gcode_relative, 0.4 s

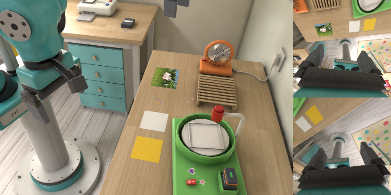R 585 -255 359, 3 4 -100, -2 -100 -4, 94. L 649 215 420, 0 0 -100, 0 -100 0, 94. Camera 933 -501 706, -36 66 -66, 87 49 1

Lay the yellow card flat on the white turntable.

T1 G91 G1 X28.0 Y41.7 Z-36.3 A6.6 B-4.6 C-4.9 S94.0
